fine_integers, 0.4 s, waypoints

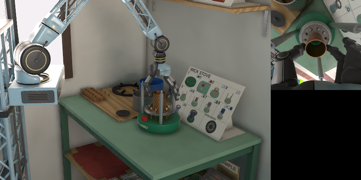R 664 203 984, 2 2 -100, 97 -26 2, 61, tips 0 -44 176, 30 94 176, 0 41 178, -30 94 176. Base. Camera 386 -1726 1717, 7 94 -34, 100 -8 1
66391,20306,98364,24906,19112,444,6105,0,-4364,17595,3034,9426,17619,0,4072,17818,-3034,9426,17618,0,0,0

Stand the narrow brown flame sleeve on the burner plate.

66386,20317,99196,24908,19112,438,7889,0,-5228,17602,3034,11126,16719,0,4923,17808,-3034,11126,16718,1,8,-3
